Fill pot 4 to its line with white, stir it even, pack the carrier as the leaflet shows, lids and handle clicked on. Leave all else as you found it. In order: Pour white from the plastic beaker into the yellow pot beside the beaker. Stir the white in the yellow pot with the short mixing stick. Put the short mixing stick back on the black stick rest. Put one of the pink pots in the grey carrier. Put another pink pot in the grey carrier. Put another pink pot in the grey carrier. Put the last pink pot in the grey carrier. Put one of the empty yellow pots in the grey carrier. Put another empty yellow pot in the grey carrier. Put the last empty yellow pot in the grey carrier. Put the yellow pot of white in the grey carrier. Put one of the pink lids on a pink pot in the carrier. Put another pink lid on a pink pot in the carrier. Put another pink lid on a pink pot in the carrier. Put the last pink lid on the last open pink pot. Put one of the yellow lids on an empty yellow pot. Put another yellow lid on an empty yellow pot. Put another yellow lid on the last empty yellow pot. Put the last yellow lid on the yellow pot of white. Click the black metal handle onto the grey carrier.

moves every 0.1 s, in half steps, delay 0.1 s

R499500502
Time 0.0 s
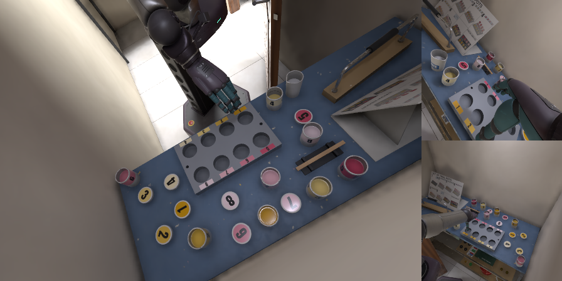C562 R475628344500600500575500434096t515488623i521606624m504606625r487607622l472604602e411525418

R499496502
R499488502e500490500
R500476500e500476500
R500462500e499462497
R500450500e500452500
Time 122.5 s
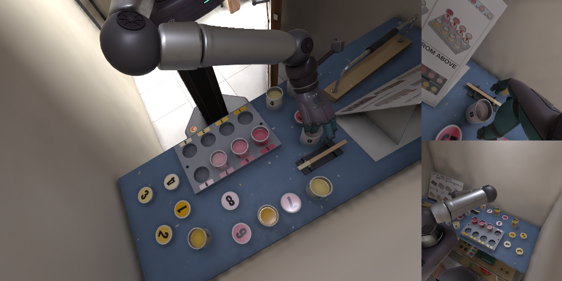C562 R539648320500600500542500409088t515496624i524599625m506599625r490540566l478539560e450554321

R498522500t500507500i500494500m500495500
R498546500i500489500
R498564500t500506500i500495500m500495500e509548504
R498562502500500498500t500504500i500496500m500495500
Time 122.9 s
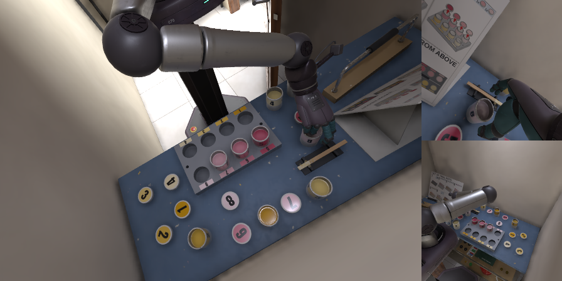C562 R539652320500600500542500409078t515501624i524592626m506595625r490540566l478539560e451556321

R498544502m500495500
Rt500506500m500498500
R498506502500500500500t500513500i499494500m500495500r500501498l501500498
Rt499500500i500499500m500499500r500500501l501500500
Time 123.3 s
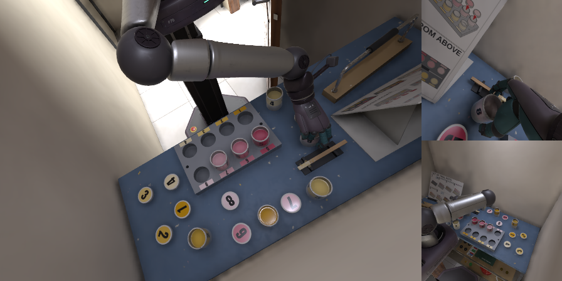C562 R539660320500600500542500409069t515506624i524589626m506590625r490540566l478539560e452562322

Rt500496500i500501500r500500501
Rt500493500l500500501
hold
Rt500505500i500496500m500495500
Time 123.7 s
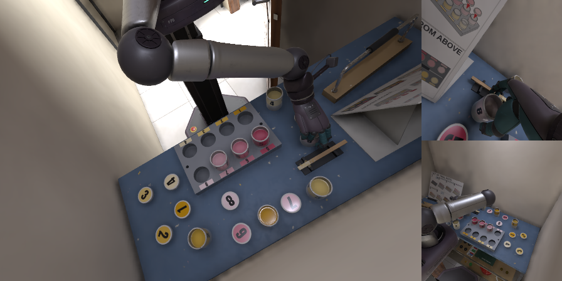C562 R539660320500600500542500409067t515506624i524588626m506588625r490540566l479539559e452562322

hold
R498496502500502500500m500495500
Rt500505500i500496500m500495500
Rt500504500i500496500m500495500
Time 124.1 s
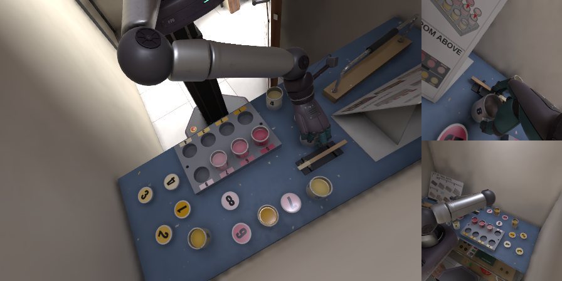C562 R539660320500600500541500409058t515511624i524584626m506584625r490540566l479539560e452562322

Rt500504500i500495500m500495500
Rt500499500i500495500m500499500
Ri500495500
Rt500506500i500498500m500497500
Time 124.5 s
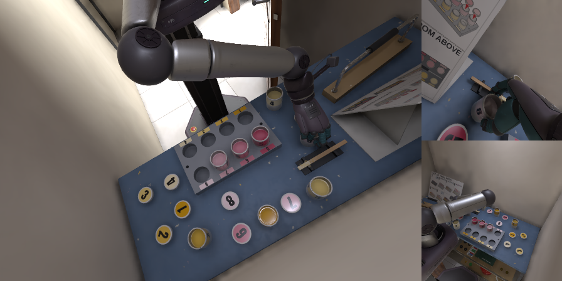C562 R539660320500600500541500409052t515513624i524580626m506580625r490540566l479539560e452562322

Rt501519498i499494499m500492499r500500498l500500498
Rt502529494i499489498m500488497r500500497
R500500500t502529493i499487497m500487496r500500497l501500497
Rt502530493i498484497m500484496r500500497
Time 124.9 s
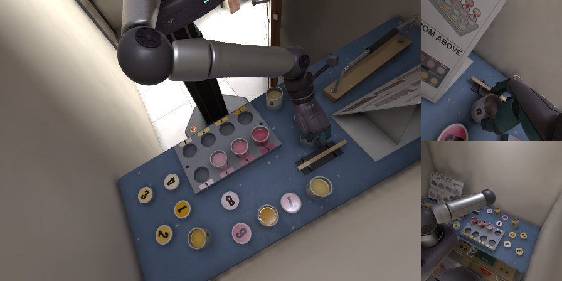C562 R539660320500600500541500409048t515515624i524578626m506579625r490540564l479539558e452562322

Rt502529493i498484497r500500497l501501497
R498494502r500500497
R498476502r500500497l500500498
R498450502r500501497l500500498
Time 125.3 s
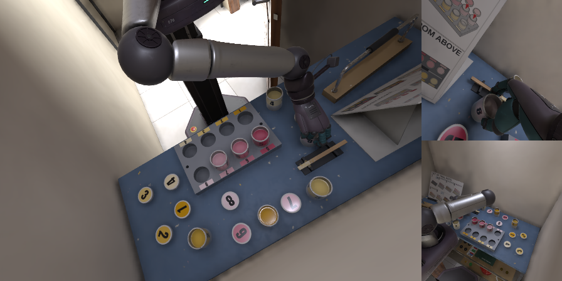C562 R539660320500600500541500409048t515516624i524578625m506578625r490540561l479540555e452562322

R494416499e481446494
R484392497
R461384491r499501498l500501498
R438390485e422416504
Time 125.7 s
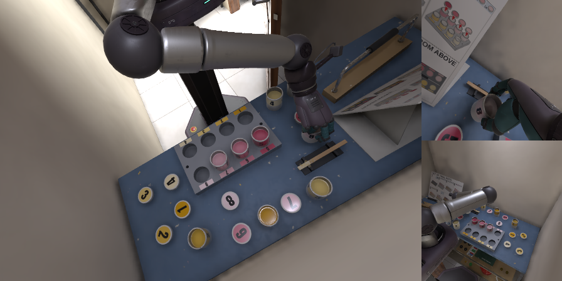C562 R538649320500600500541500409048t515516624i524578625m506578625r491541558l479540553e450554321

R407418475e397428510
R387444471r500502499l500501499e383444517
R374472467e373454526
R368488466e376464534
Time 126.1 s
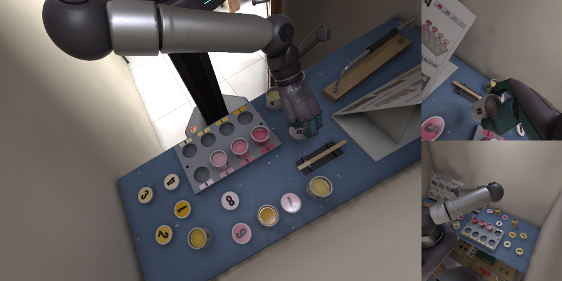C562 R525633316500600500541500409048t515516624i524578625m506578625r490542556l478541551e434541322

R368498466e376470543
R368500466e377470551
R368502466e388470557
R366502465e393466564
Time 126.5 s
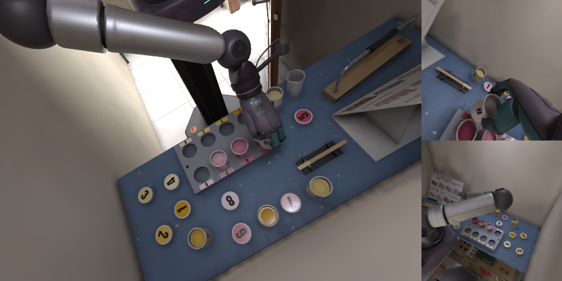C562 R502632310500600500541500409048t515516624i524578625m506578625r490543556l478542551e412535329

R368500466e404464568
R368500466e409464573
R368500466e424464573
R368504466e434464571
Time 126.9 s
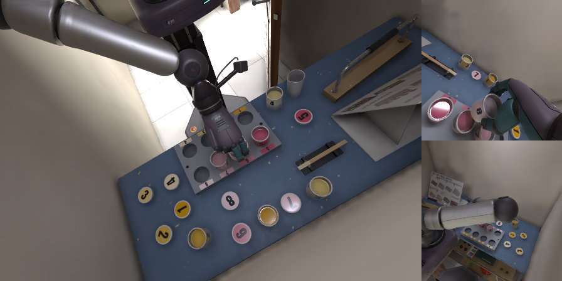C562 R479633303500600500541500409048t515516624i524578625m506578625r490543556l478542551e394530340

R372510466e446472563
R379522470e454486553
R403546476e459522533
R430568483e465556516
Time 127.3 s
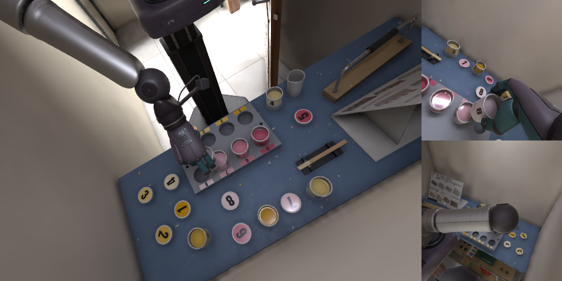C562 R457635297500600500541500409048t515516624i524578625m506578625r490543556l478542551e384525352

R461576493e471574503
R480570496e480572496
R496546501e489552496
R500522502e494528499
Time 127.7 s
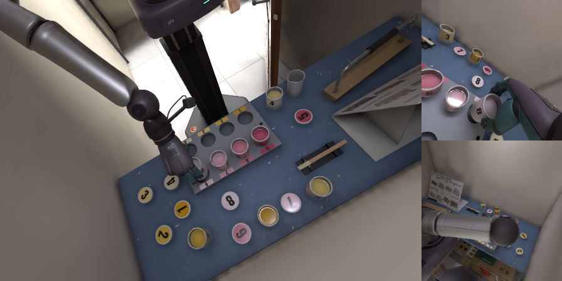C562 R448647295500600500541500409048t515516624i524578625m506578625r490543556l478542551e379535353

Re498512502
hold
hold
hold
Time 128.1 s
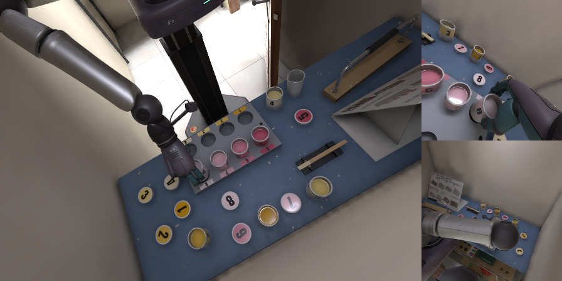C562 R448650295500600500541500409048t515516624i524578625m506578625r490543556l478542551e378539353

hold
hold
hold
hold
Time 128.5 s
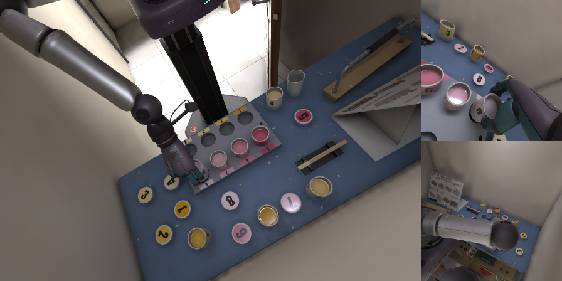C562 R448650294500600500541500409048t515516624i524578625m506578625r490543556l478542551e378539353

R501500504
R501504504
R502508502
R502510502
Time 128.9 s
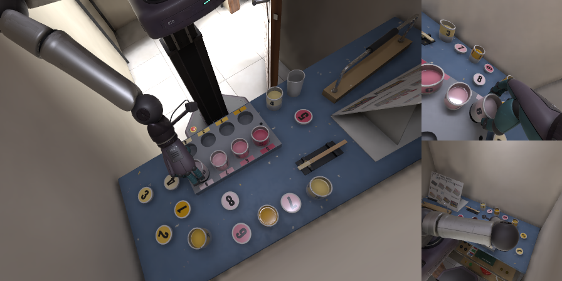C562 R448650295500600500541500409048t515516624i524578625m506578625r490543556l478542551e378539353

R502512502
R502512502
R502512502
R500512502
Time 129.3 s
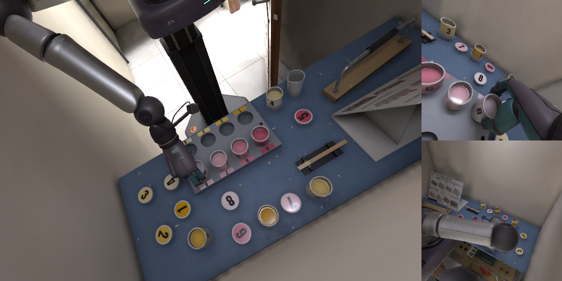C562 R448652295500600500541500409048t515516624i524578625m506578625r490543556l478542551e377542353

R500512502
R502512502
R502512502
R502512502
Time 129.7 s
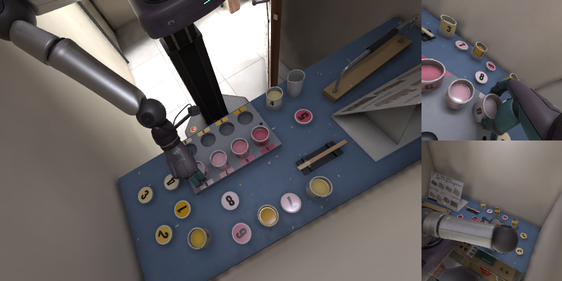C562 R448655295500600500541500409048t515516624i524578625m506578625r490543556l478542551e377544353

R500512502
R502512502
R502508502
hold
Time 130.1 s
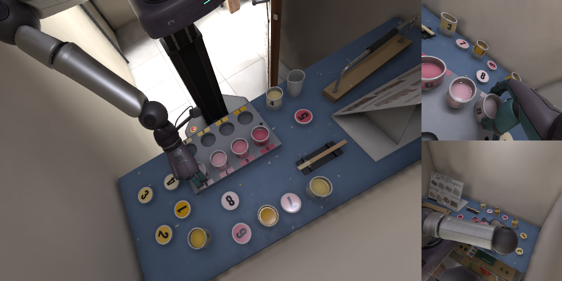C562 R448657295500600500541500409048t515516624i524578625m506578625r490543556l478542551e377547353

R499500504
hold
hold
hold
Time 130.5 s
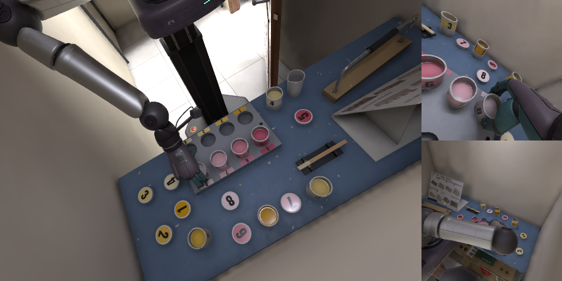C562 R448658295500600500541500409048t515516624i524578625m506578625r490543556l478542551e377548353

R500498502t501523496i498488499m500488497
Rt500508499i499496500m500496499
Rt500499500i500501500m500501500
Rt500497500i500503500m500503500
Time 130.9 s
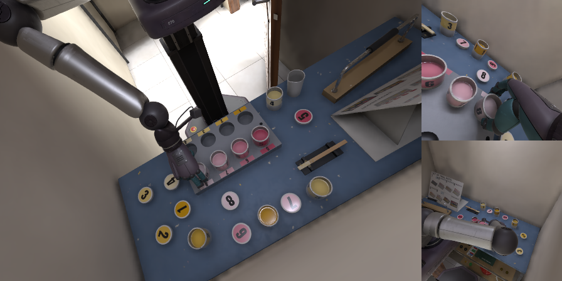C562 R448658295500600500541500409049t515515625i524578626m506578625r490543556l478542551e377547353

Rt500495500i500505500m500505500
R502498502t500485500i500515500m500515500r500498504l500498504
Rt500488500i500511500m500512500r500499504l500499503
Rt500493500m500506500r500498507l501498505
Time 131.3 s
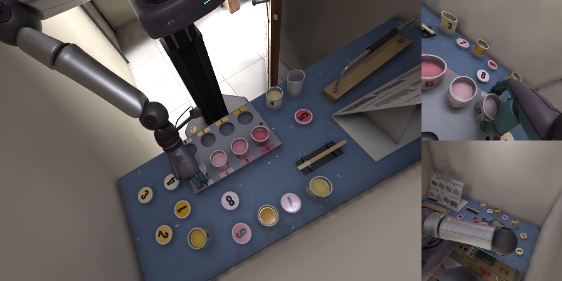C562 R448658295500600500541500409063t515508625i524586626m506586626r490542557l478541551e377547353

Rr500500504
R500494502t500494500i500506500m500506500r500500503l500500502
R502474500r500500502l500500502e502474500
R507450497500502500500t500496500r500500502e506452499
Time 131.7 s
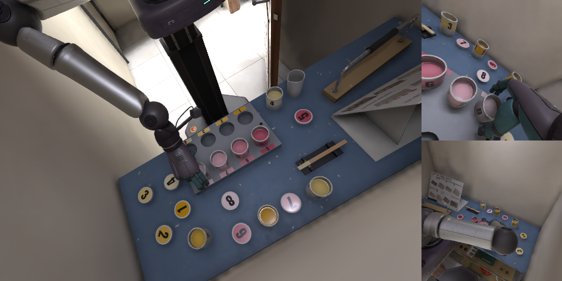C562 R448658295500600500541500409080t515499625i524594626m506594626r490541563l479539556e377547353

R527434485500512500500r500500502l501499502e521446484
R550434469500524500500r500500502l500500502e539460464
R573456454500534500500r500499501e553494445
R585480444500540500500r500499501l500500501e570526429
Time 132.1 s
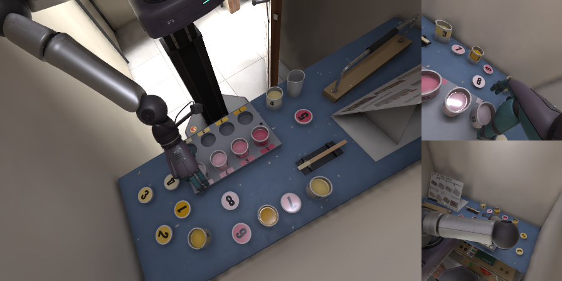C562 R451649292500600500535500406089t515495625i524598626m506599626r490541565l479539559e380540350

R592496440500544502500e583544422
R595502438500544502500e591550423
R594504440500544502500
R592504440500544500500
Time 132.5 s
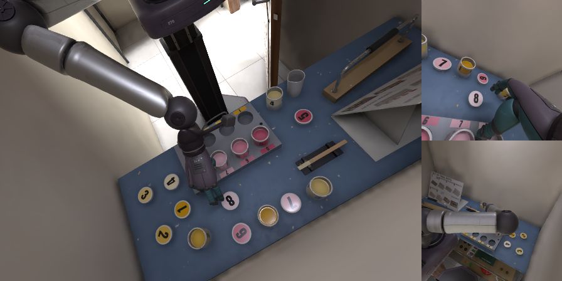C562 R467647282500600500511500401089t515495625i524598626m506599626r490540566l478539560e393545338

R592504442500546500500e613544439
R592504440498546500500e617544448
R592504442498544502500e624544456
R590504441498542502500
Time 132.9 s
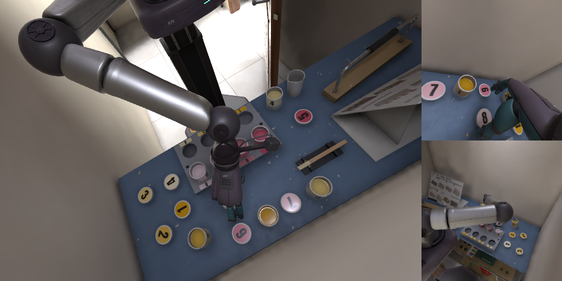C562 R483647271500600501484501401089t515495625i524598626m506599626r490540566l478539560e412553327

R578502449500538500500
R562502461500530500500
R537500476500518500500
hold
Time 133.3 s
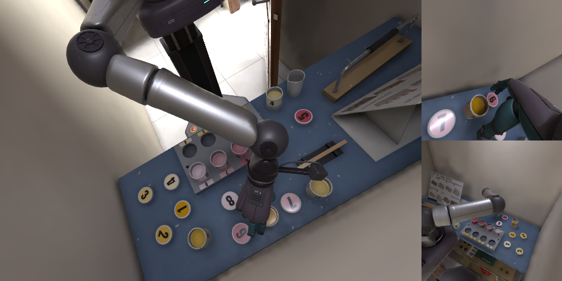C562 R497648261500600501462501408089t515495625i524598626m506599626r490540566l478539560e432558322

R502498498
R500498502
R500498502498500500500
hold
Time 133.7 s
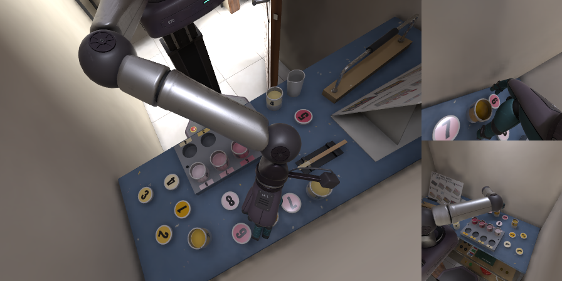C562 R499648260500600501458501409089t515495625i524598626m506599626r490540566l478539560e435559322

hold
hold
hold
hold
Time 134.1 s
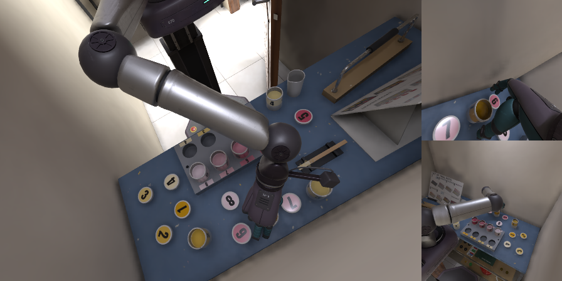C562 R499648260500600500458500409089t515495625i524598626m506599626r490540566l478539560e435559322

R498500502
hold
hold
R498522500t500510500i500490500m500490500
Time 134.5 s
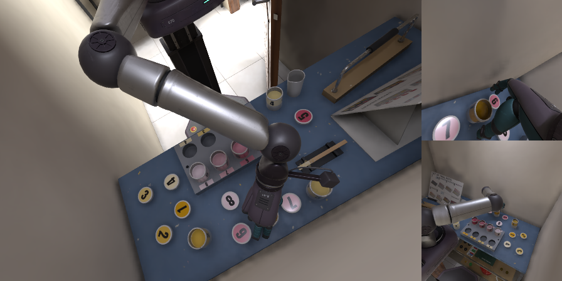C562 R499648260500600500459500409089t515495625i524598626m506599626r490540566l478539560e435559322

R498544500500502500500t500506501i499498500m500497500r500500499l501500499
R500562500t500501500i500498500m500497500r499500500l501500500
R500562500t500500499i500497499m501496499r499500500e515544505
R500544502t500500499i500497500m501495500r500500501
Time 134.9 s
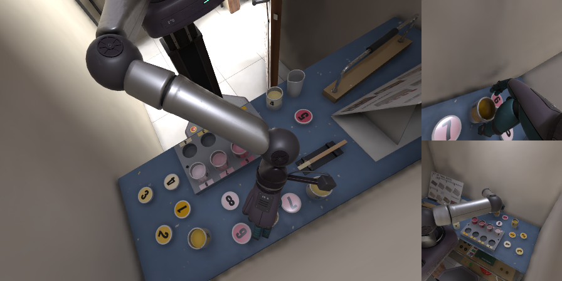C562 R499655259500600500458500409079t515501625i524594626m506594626r490540566l479539559e437563322

Rt500501499i500497500m500496500r501500500
Rt500504500i500498500
Rt500507501i500497500m500496500r500500499l500500499
Rt501519500i499491500m500490499r500500497l500500498
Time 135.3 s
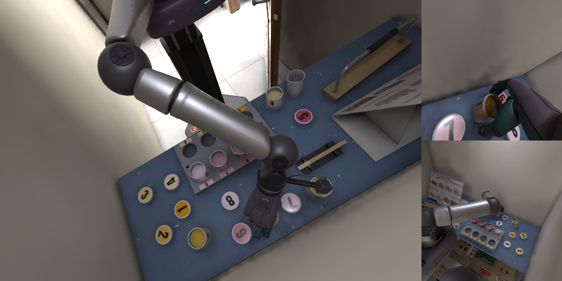C562 R499660259500600500458500409072t515502624i524590626m506589625r490540566l479539560e438567322

Rt500504500i500498500m500498500r499500500l500501500
Rt500498499i500498500m500497500r500500501l500500501
R502498500i501496500m500495501
R502498500498498500500t500497500i500496500m500495500
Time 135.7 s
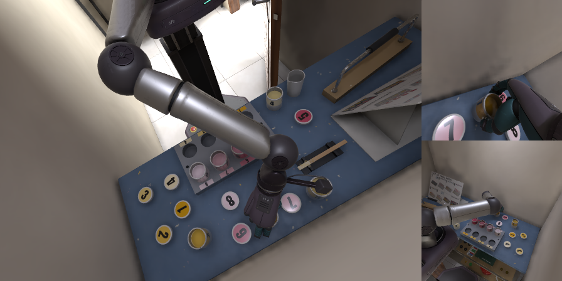C562 R499660259500600500458500409059t515511625i523585626m506583625r490540566l479539559e438567322

Ri500496500m500499500
Ri500495500m500502500
R498498502500500500500i500495500m500502500
Ri500495500
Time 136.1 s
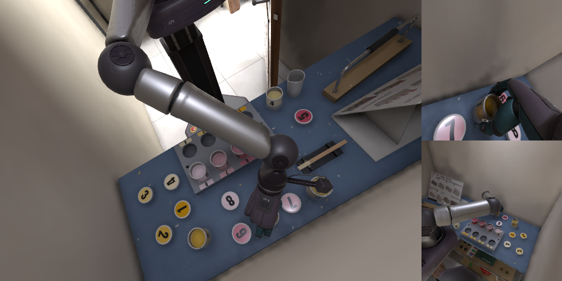C562 R499660259500600500458500409057t515508625i524580626m506580625r490540566l479539560e438567322

Rt500507499i500497499m500496499
Rt501518498i499493498m500490498r500500497l500501498
Rt501528496i499488498m500486497l501500497
R500498502t502526496i498486498m500488497r500500497l501501497
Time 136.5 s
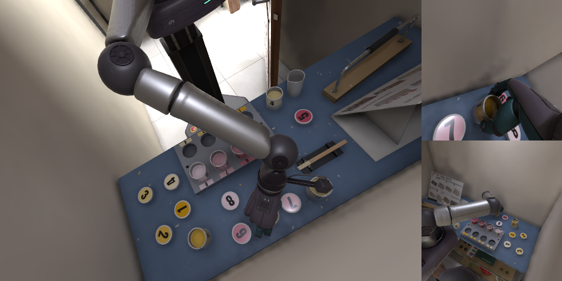C562 R499660259500600500458500409050t515512624i524576625m506577625r490540565l479539559e438567322

Rt502529495i498482497m500485497r500500497l501501497
Rt502529494m500485496r500500497
Rr500500497l500500498
R500494502r500500497l500500498
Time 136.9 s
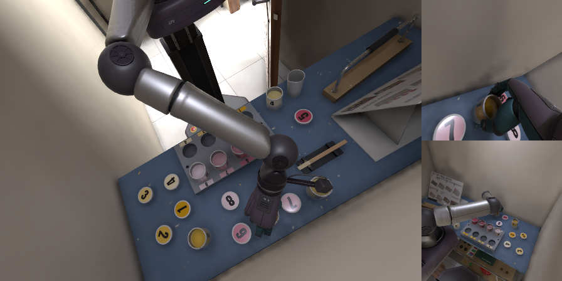C562 R499660259500600500458500409048t515512625i524575625m506576625r490540561l479540555e438567322

R500476502
R499452504r500501498l500501498
R498420510500498500500
R496398524500494500500e464438497
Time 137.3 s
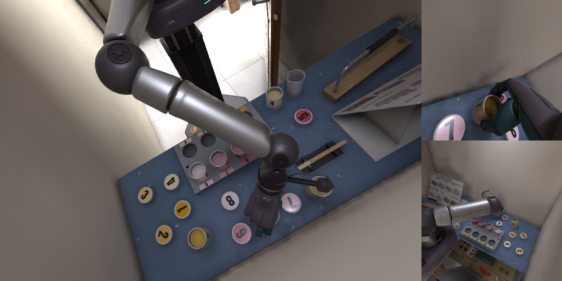C562 R499657259500600500458500409048t515512625i524575626m506576625r491540558l479541553e438565322

R493396552500484500500r499501499l500501499e443430502
R487410581500474500500
R486438609502466500500e426442515
R483464625502462500500r500501499l500500499e425456519
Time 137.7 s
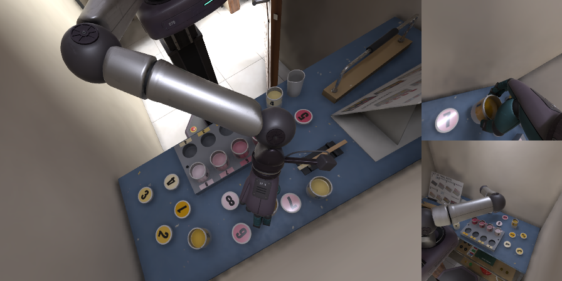C562 R498641267500600499466499406048t515512625i524575626m506576625r490541557l478542552e429553322

R484482633502460500500e431468520
R483490635500458500500e437470521
R483492635500458500500e441474522
R483494635502458500500e449476521
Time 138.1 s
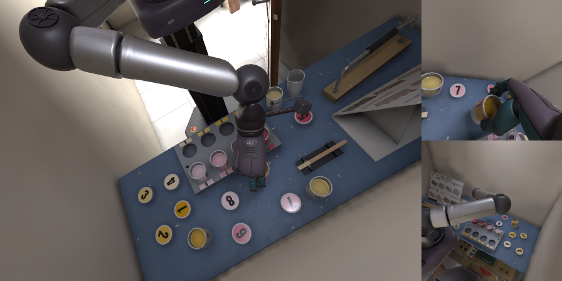C562 R495636288500600499488499401048t515512625i524575626m506576625r490542556l478542551e417546326

R483492635502458500500e451482522
R483490635502458500500e458482521
R483492635502458498500e466484520
R484494633502460498500e470490517
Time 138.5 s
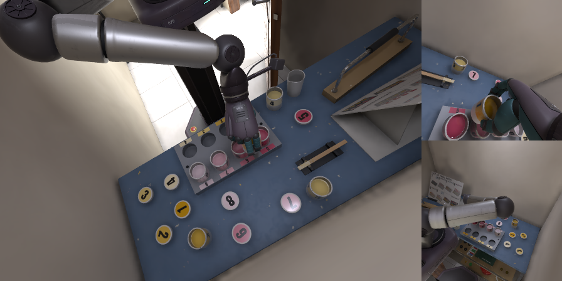C562 R493635311500600499514499401048t515512625i524575626m506576625r490542556l478542551e408543329

R484502631500460500500e476498510
R486514623500462500500e485518505
R488540601500468500500e494542499
R490564575502478500500e501564494
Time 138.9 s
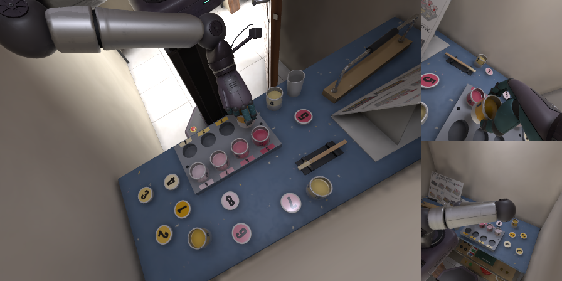C562 R490635334500600499537499407048t515512625i524575626m506576625r490542556l478542551e404543331

R494574546502486500500e505570493
R498568524e505562497
R498544510e504540499
R499522504e502518498
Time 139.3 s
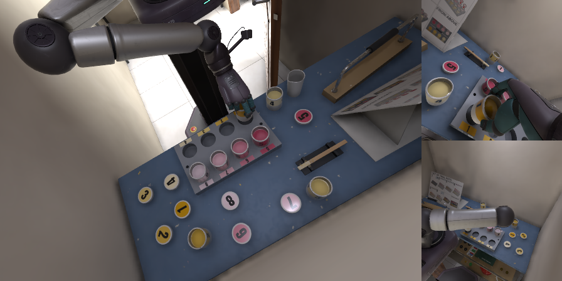C562 R489647343500600500547500411048t515512625i524575626m506576625r490542556l478542551e404554330

hold
hold
hold
hold
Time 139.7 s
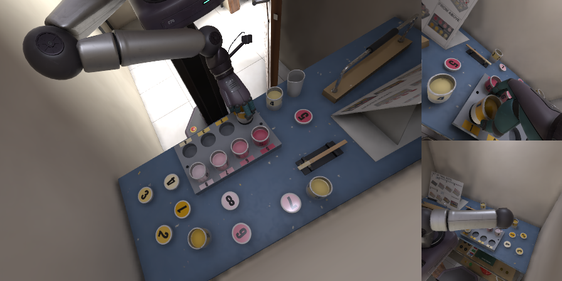C562 R489650344500600500547500412048t515512625i524575626m506576625r490542556l478542551e405556330

hold
hold
R500502502
R500508502498500500500
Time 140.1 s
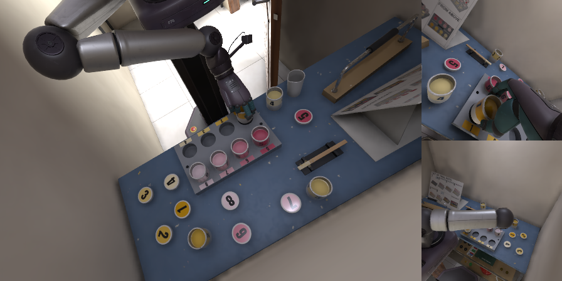C562 R489650343500600500547500412048t515512625i524575626m506576625r490542556l478542551e405556330

R500512502
R500512502
R500512502
R500512502
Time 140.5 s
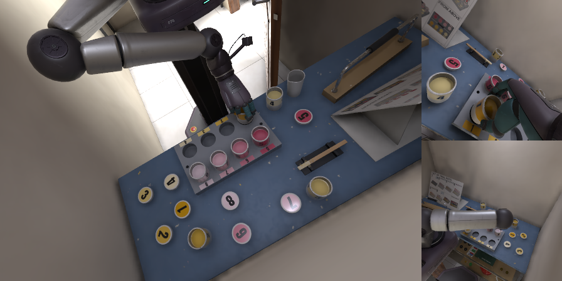C562 R489652343500600499547499412048t515512625i524575626m506576625r490542556l478542551e405558330

R500512502
R500512502
R500512502
R498512502
